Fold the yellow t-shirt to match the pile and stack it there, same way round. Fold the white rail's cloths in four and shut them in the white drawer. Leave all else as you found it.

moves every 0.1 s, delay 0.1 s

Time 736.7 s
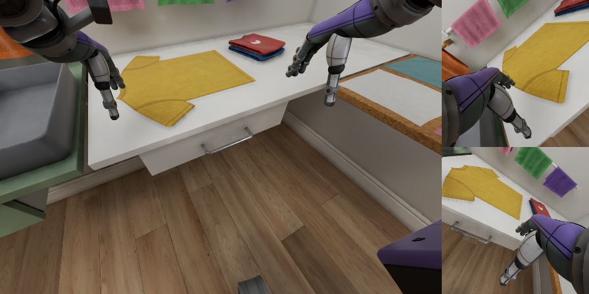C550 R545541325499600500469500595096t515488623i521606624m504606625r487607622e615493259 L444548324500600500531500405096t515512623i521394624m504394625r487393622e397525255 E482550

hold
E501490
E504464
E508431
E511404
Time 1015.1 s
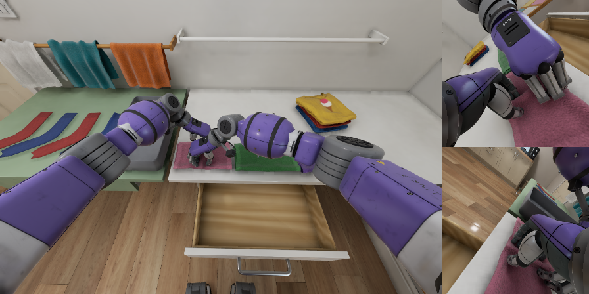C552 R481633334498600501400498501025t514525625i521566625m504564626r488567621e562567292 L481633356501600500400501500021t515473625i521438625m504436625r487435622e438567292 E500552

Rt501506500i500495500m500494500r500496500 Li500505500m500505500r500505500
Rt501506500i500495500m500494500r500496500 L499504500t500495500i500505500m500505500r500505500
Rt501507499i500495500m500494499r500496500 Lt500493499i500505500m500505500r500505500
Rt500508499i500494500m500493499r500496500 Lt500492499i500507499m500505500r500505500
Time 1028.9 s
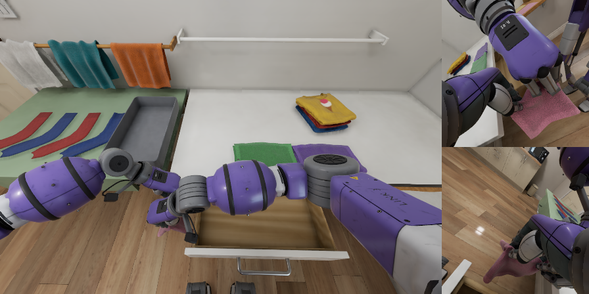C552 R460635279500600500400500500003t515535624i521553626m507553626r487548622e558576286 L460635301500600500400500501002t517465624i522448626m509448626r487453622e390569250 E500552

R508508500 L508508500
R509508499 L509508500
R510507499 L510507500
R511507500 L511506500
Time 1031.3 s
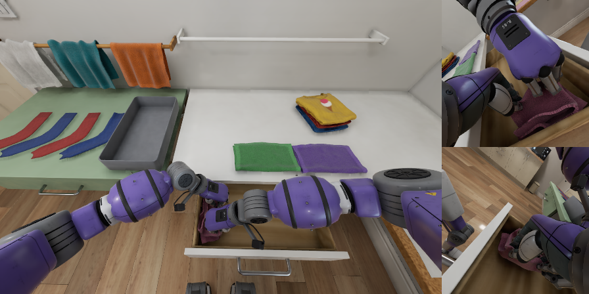C552 R498654278500600500400500500003t515535624i521553626m507553626r487548622e589572275 L499654300500600499400500501002t517465624i522448626m509448626r487453622e418589260 E500552

R516509499e508496496 L516509500
R517509499 L516509499
R516507500 L516507500
R516507500 L516506500
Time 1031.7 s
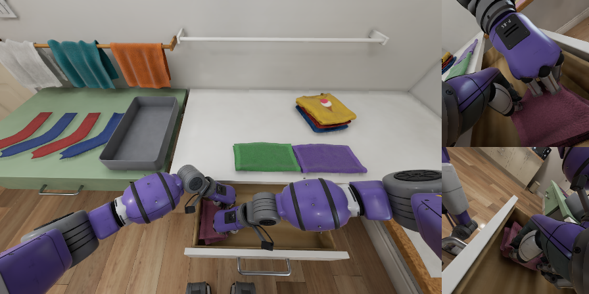C552 R506658278500600500400500500003t515535624i521553626m507553626r487548622e593570274 L507658300500600499400500501002t517465624i522448626m509448626r487453622e424592261 E500552

R515505500 L515505500
R515504499 L514504500
R515503499 L514502500
R513501499 L514501500
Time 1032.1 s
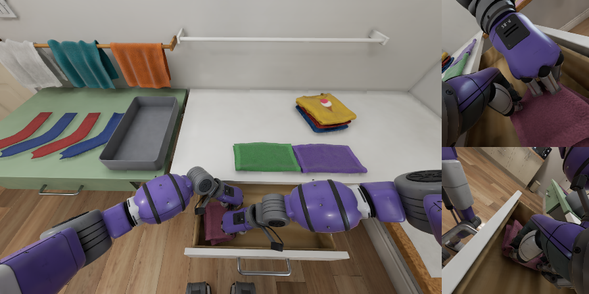C552 R512659278500600500400500500003t515535624i521553626m507553626r487548622e596568273 L512659300500600499400500501002t517465624i522448626m509448626r487453622e429593262 E500552

R513501500 L513500500
R512501500 L512500500
R511501499 L511500500
R510500499 L510501500
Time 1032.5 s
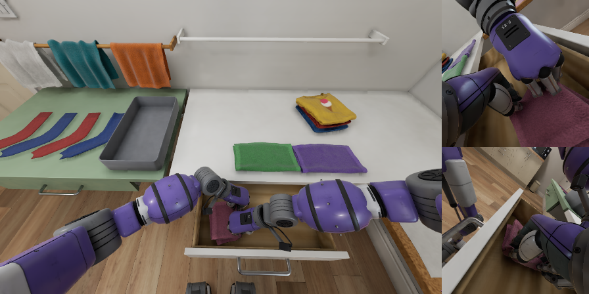C552 R517660278500600500400500500003t515535624i521553626m507553626r487548622e599566272 L518660299500600499400500501002t517465624i522448626m509448626r487453622e434594263 E500552

R509500500 L508500500
R506500500 L505500500
hold
L500500500
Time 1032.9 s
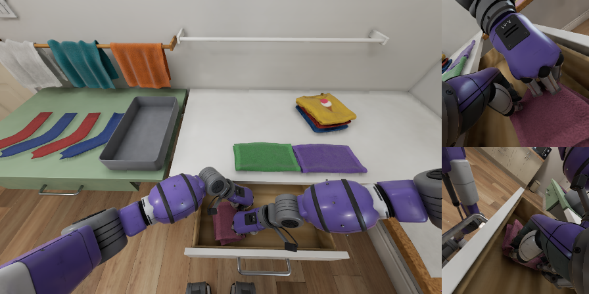C552 R519660278500600500400500500003t515535624i521553626m507553626r487548622e600564272 L520660299500600500400500501002t517465624i522448626m509448626r487453622e436594264 E500552

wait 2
R501501499500500502500 L501501501500499502500
R503501499500500504500 L503501501500499504500
R504501500500500504500 L504501501501500504500
R504501500500500504500m498485493 L504500501500500504500
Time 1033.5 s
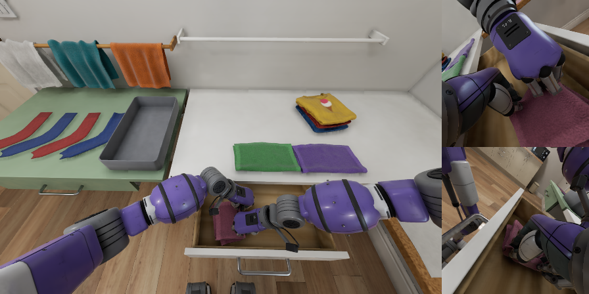C552 R520660278496600500400496500003t515535624i521553626m507553626r487549622e600563272 L520660300497600500400497500002t517465624i522448626m509448626r487453622e438594264 E500552

R503501499500500505500 L504501500500500505500
R504501500500500505500 L504501501500500505500
R505502499500500505500 L505501501500500505500
R505501499499500505500m496486492 L505501501500500505500
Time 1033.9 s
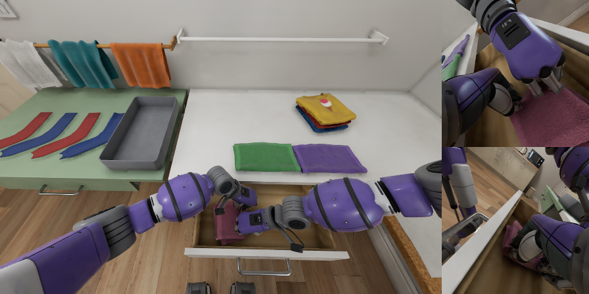C552 R522660278488599500401488500003t516535624i522553626m509553627r487548622e599559276 L522660300489599499401489500002t517465624i522448626m509448626r487453622e442594266 E500552

R505501499499500504500 L505501500500501505500
R506502500500500504500 L505500501501500505500
R506502500500500505500 L505501501501500505500
R506501500500500505500 L506501501500500505500
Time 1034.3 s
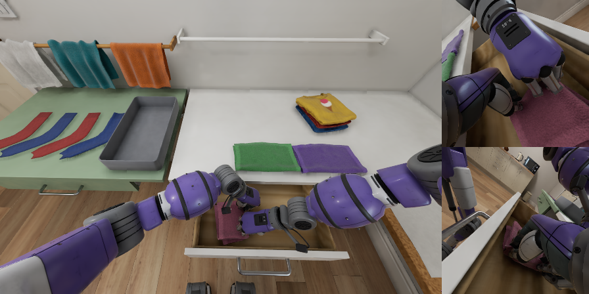C552 R523661278483599500401483500003t515535624i521553626m508553627r487549622e597556280 L524661300483599500401483500002t517465624i522448626m509448626r487453622e446594268 E500552

R506501500500500504500e501500500 L506501500500500505500
R506502500500500504500e502502497 L506501500500500505500
R506502500500500505500 L506501501500500505500
R506501499500500505500 L507500501500500504500
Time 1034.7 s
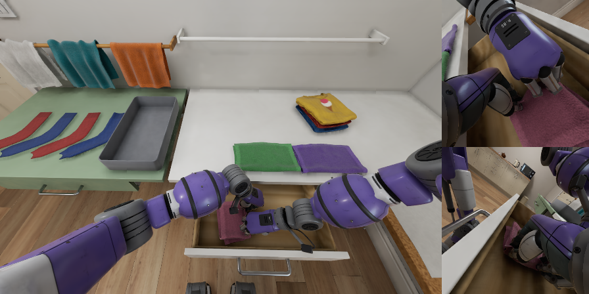C552 R526661278476597500403476500003t515535624i521553626m508553627r487549622e597556280 L526661300476597500403476500002t517465624i522448626m509448626r487453622e451593269 E500552

R507502499500500504500 L506502500500500504500
R507502500500500504500 L506501500500500504500
R507502500500500504500e503504496 L506501501500500504500
R506502500500500503500e504504494 L507501501500500504500
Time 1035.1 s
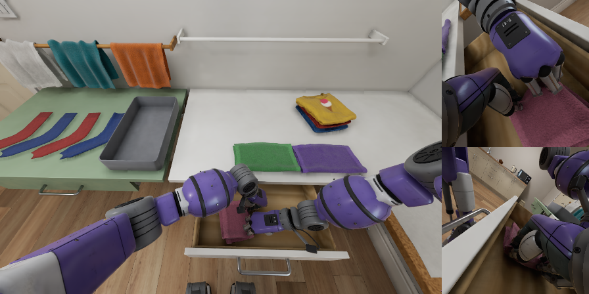C552 R528662278470595500405470500003t515536624i521554627m508554627r487549622e597557279 L529662300470596500404470500002t517465624i522448626m509448626r487453622e456592270 E500552

R507502500500500503500e503503495 L507501500500500504500
R507501500500501503500e502503496 L506500500500500504500e511495506
R507502499499501503500e502503497 L506501500500501503500e510495507
R506501500499500503500e502503497 L506501501500501503500e510495506
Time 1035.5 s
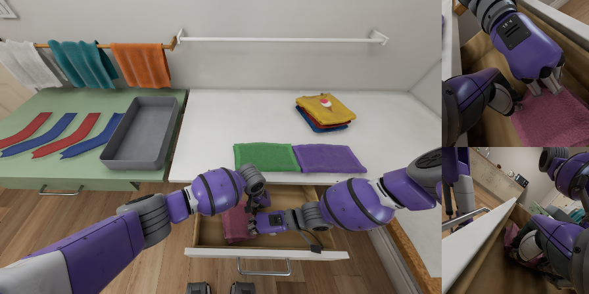C552 R531662278465594500406465501003t515536624i521554627m508554627r487549622e598558277 L531662300465594500406465500002t517465624i522448626m509448626r487453622e461590272 E500552

R506501500 L506501501500500502500e509495504
R506501499500500501500 L506500500e507496504
R507500500 L506500501e506496504
R506501500e504501495 L506500500e506496503
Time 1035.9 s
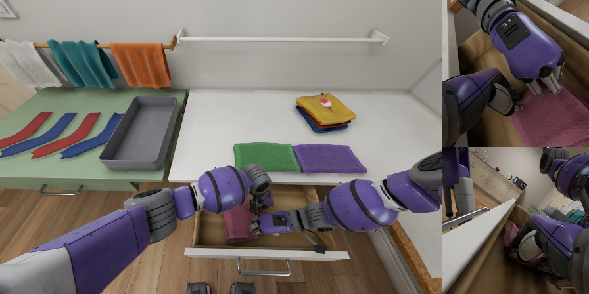C552 R533662278463593500407463501003t515536624i521554627m508554627r487549622e599558276 L534662300463593500407463500002t517465624i522448626m509448626r487453622e465588274 E500552

R506501500 L506500501e506496503
R507501499 L506500501e507496503
R506500499 L506501500e506497502
R506500500 L506500500e506496502
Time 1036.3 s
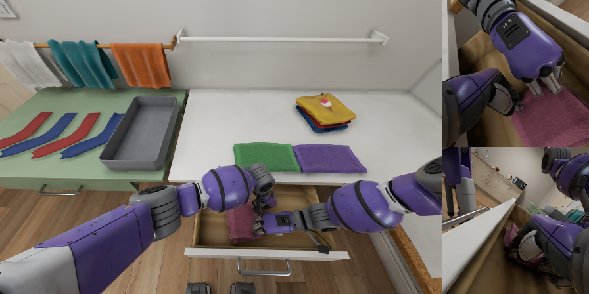C552 R536662278463593500407463501003t515536624i521554627m508554627r487549622e601558275 L536662300463593500407463500002t517465624i522448626m509448626r487453622e467587275 E500552

R506501500e504501495 L505500500e506497502
R506501500 L505500501e506496502
R506501499 L506500500e507497502
R506500499 L506500500e507496502
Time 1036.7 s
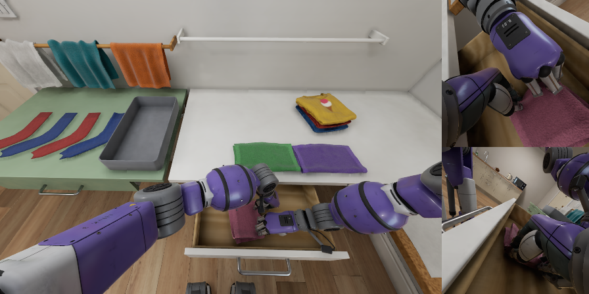C552 R538662278463593500407463500003t515536624i521554627m508554627r487549622e602558274 L538662300463593500407463500002t517465624i522448626m509448626r487453622e470585276 E500552

R506501500e504501495 L505500500e507497502
R506501500 L505500501e507497502
R507501499 L506500500e507497501
R506500500 L506500501e507497501
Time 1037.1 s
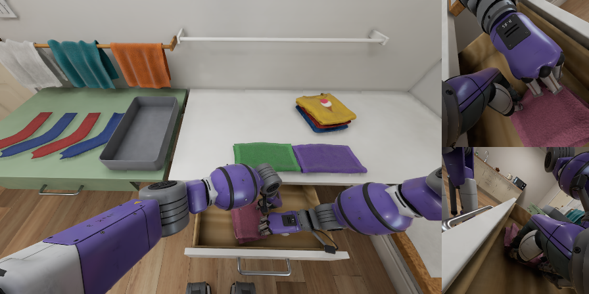C552 R540662278463593500407463500003t515536624i521554627m508554627r487549622e603558272 L541662300463593500407463500002t517465624i522448626m509448626r487453622e472584276 E500552

R506500500 L506500501e507496501
R505500500 L504500500e505497501
R503500500 Le503498501
hold
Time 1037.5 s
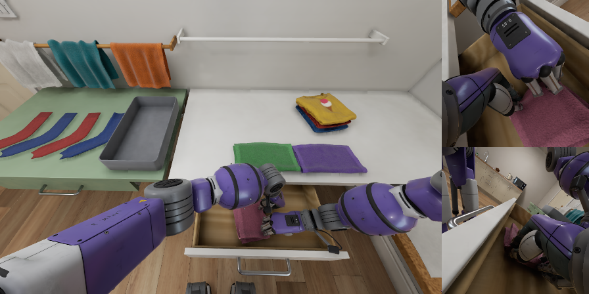C552 R543662278463593500407463501003t515536624i521554627m508554627r487549622e604558272 L543662300463593500407463500002t517465624i522448626m509448626r487453622e474583277 E500552

hold
R502501499e504502495 L502500501
R505501500e505501493 L505500501
R506500500500500499500e505500494 L506500501
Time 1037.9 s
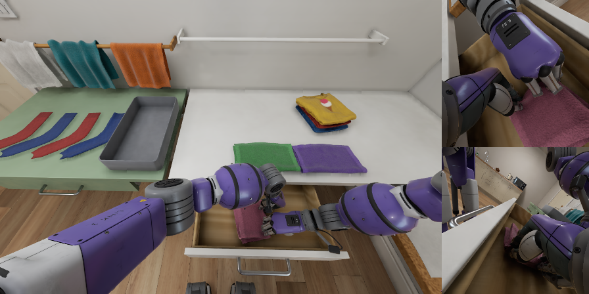C552 R543662278463593500407463500003t515536624i521554627m508554627r487549622e605558270 L544662300463593500407463500002t517465624i522448626m509448626r487453622e476583276 E500552

R506500500 L506500501500500499500
R506501499 L506500500
R506501499500500499500 L505500500
R504500499e504500495 L503500500
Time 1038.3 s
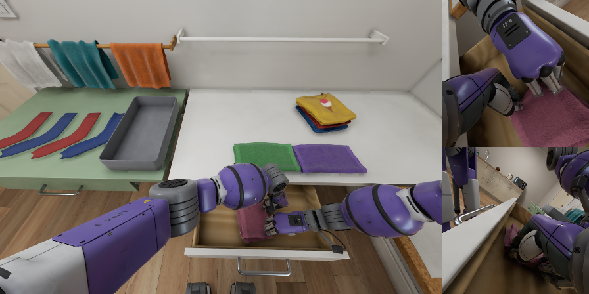C552 R546662278464593500407464500003t515536624i521554627m508554627r487549622e606557269 L547662300464593499407464500002t517465624i522448626m509448626r487453622e478582276 E500552

hold
hold
R500501500 L500500501
hold
Rt505538481r501498499 Lt503461481
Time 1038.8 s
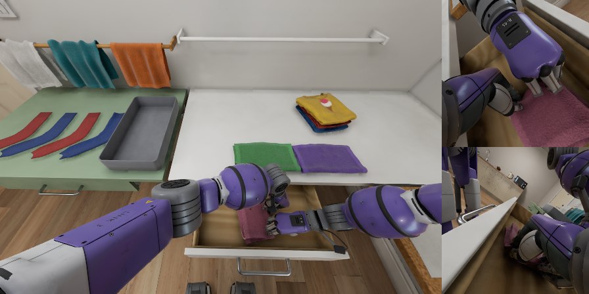C552 R547662278464593500407464500003t515536624i521554627m508554627r487549622e607557268 L547662300464593499407464500002t517465624i522448626m509448626r487453622e478582276 E500552

R501500500500500499500t503526489i498484493m497492495r500505500 L500500501500500499500t501473488i498515493m496506496r499493501
R501500500500500498500t500502498i499505499m497508498r500513501 L501499501500500497500t499497498i499494500m495489500r499483501
R502500500500500497500t500484501i500518500m498519500r500522501e504498496 L502499500500500497500t498515500i499479499m498483499r499476500
R501499500500500497500t501480501i501520499m498515499r500522499e505498495 L502499499500500497500t497518500i497476500m499480499r501483500
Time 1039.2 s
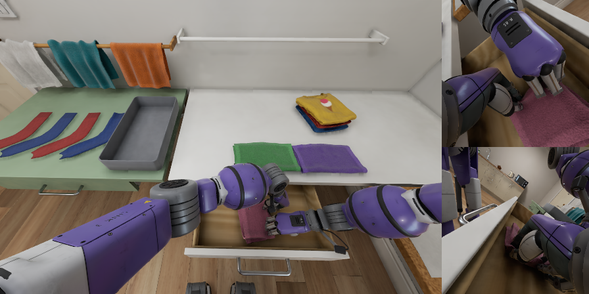C552 R547662278467594500406467500013t515533624i520561626m505562626r487562623e608557267 L548662300467594500406467500013t516467624i522440626m504438626r486437623e477583276 E500552

R501499500500500497500t501481500i501519498m499515499r501514498e504498496 L502500500500500497500t498518500i498481498m499485499r502491499
R501499502500501497500t500493499i500508499m499507499e503497497 L502500500500500497500t499507500i499493499m499493500r501493499
R501499501500500498500t500499500i500501500m500503500e502497498 L502499500500500497500t500501500i500500499r500495499
R502499500500500498500t500502500e502497498 L502499499500500497500
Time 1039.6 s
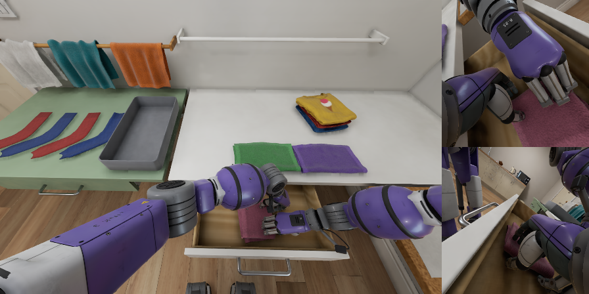C552 R548662278471596500404471500044t515517624i521577625m504576625r488576621e609556266 L548662300471596500404471500044t515483624i521423625m504424625r487425622e476583276 E500552

R502499500500500497500e503497497 L502499500500500497500
R502499500500500497500e503497497 L501500500500500497500i500501501
R502499500500500497500e503498498 L501500500500500498500
R502499500500500497500e502497498 L502499500500500497500e496499503
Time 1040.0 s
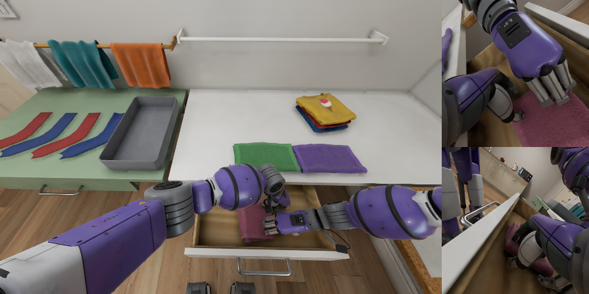C552 R549662278476597500403476500042t515518624i521575625m504575625r488576621e610555265 L549662300475597500403475500042t515482624i521425626m504424625r487424621e474584276 E500552

R502500500500500497500e502498499 L502499500500500497500e496497505
R502500500500500497500e502498499 L501499500500500497500e496497504
R501500499500500497500e502498499 L502500500500500497500
R501499500500500497500e502497499 L502500500500500497500
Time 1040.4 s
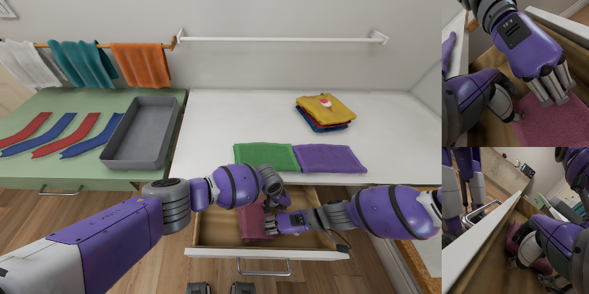C552 R550662278479598500402479500042t515518624i521575625m504575625r488576621e611554264 L550661300479598500402479500042t515482624i521425626m504424625r487424621e472583277 E500552

R502499500500500497500e502498499 L502500500500500497500
R502499501500500498500e501498499 L501499500500500497500
R501499500500500499500
hold
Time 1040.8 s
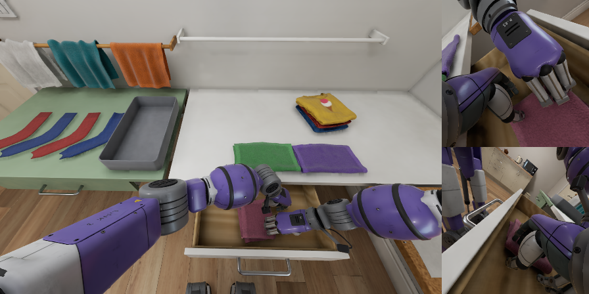C552 R551661278482598500402482500042t515518624i521575625m504575625r488576621e612553264 L551661300483599500401483500042t515482624i521425626m504424625r487424621e471584277 E500552

hold
L501500500
Rt500499500i500501500m500501500r500501500 L501499500t500501500i500499500m500499500r500499500
R500495500500500499500 L500495500500500499500
R499490500500500498500 L499490500
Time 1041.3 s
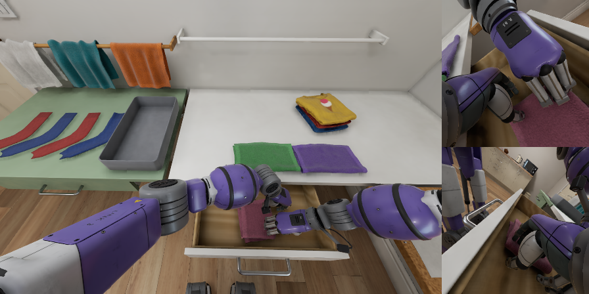C552 R551661278483599500401483500043t515518624i521576625m504576625r488577621e612552264 L551660300484599500401484500043t515482624i521424626m504424625r487423621e471584277 E500552

R499487499500500498500 L498487500500500498500
R500487499500500498500e506489497 L499487500500500498500
R500487499500500498500e505489497 L499487500500500497500
R500486500500500497500e504487499 L499486500500500497500
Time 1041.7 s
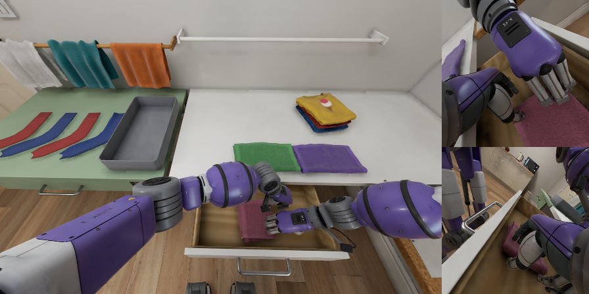C552 R551655277486599500401486501044t515517624i521576625m504576625r488577621e614547263 L551655300487599500401487500044t515483624i521424626m504423625r487423621e466584279 E500552

R501486500500500497500 L499485500500500497500
R501486499499500498500 L497487499499500498500e489495508
R502486500500500498500 L496486499499500498500e488494509
R504486500500501498500e505488495 L494486500500500498500
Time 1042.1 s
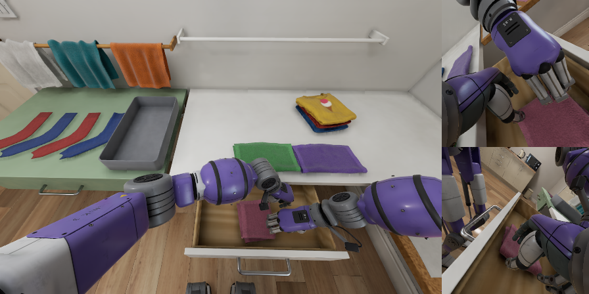C552 R551650277489599500401489501044t515517624i521576625m504576625r488577621e615541264 L550649300490600500400490500044t515483624i521424626m504423625r487423621e462582281 E500552

R506486500e508490488 L491485500500500498500
R508486500500501499500e509492485 L487485500500500498500
R510486499500500498500e510492482 L485485500500500498500
R511486499499500498500e510492481 L482485501500500498500
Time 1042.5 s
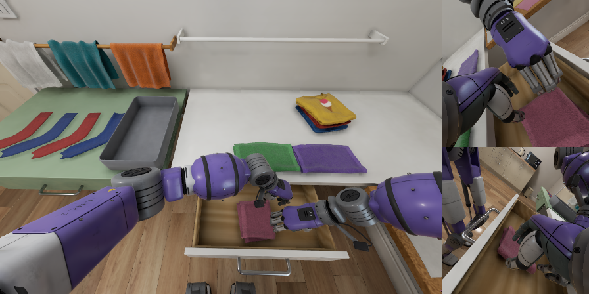C552 R555643277492600500400492502044t515517624i521576625m504576625r488577621e619537257 L545642300494600500400494500044t515483624i521424626m504423625r487423621e454581283 E500552

R512485501500501498500e509492480 L481484501500500497500
R512486500e508493480 L480486501499500497500
R512487500500501498500e507494481 L480486501499500498500
R512487501e506495482 L481486501500500498500
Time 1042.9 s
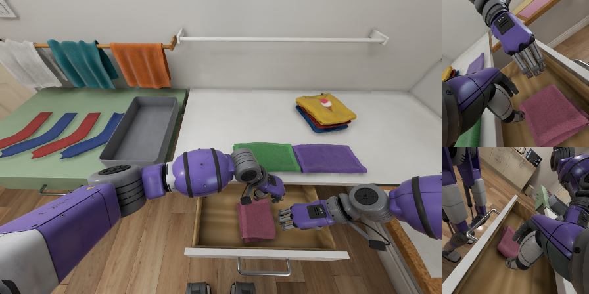C552 R559638277494600501400494503044t515517624i521576625m504576625r488577621e623534249 L538637300497600500400497500044t515483624i521424626m504423625r487423621e443580284 E500552

R510488502499501499500e505496484 L484487501500500498500
R508487504500501499500e504497485 L486487502500500498500
R506488507500501498500e503498488 L488489503
R506488510500502499500e502500490 L489489505
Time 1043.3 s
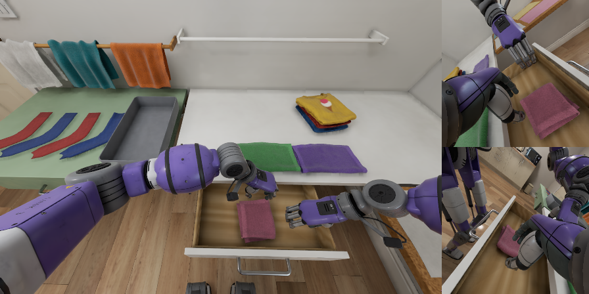C552 R564632279497600500400497504044t515517624i521576625m504576625r488577621e625532242 L531631301500600500400500500044t515483624i521424626m504423625r487423621e435578284 E500552

R506488515e501500495 L490489507499499500500
R507487519500502499500e500501498 L491489507
R508488522e500500501 L491489509500499500500
R508489525500501499500e499501505 L492489510
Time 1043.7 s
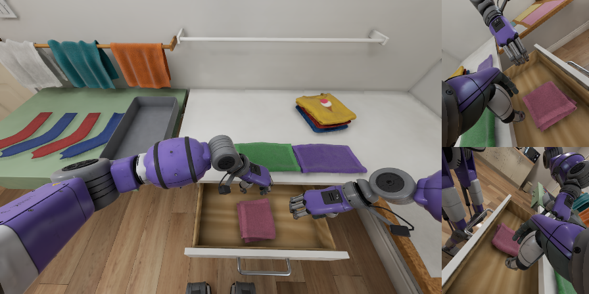C552 R566627285498600500400498507044t515517624i521576625m504576625r488577621e625532241 L527626304500600499400500499044t515483624i521424626m504423625r487423621e432575285 E500552

R508489528500501499500e498503508 L493490510500499500500
R508490529499502499500e497503511 L494490511
R507492530 L495493511
R506494530500502499500 L496495511500499500500
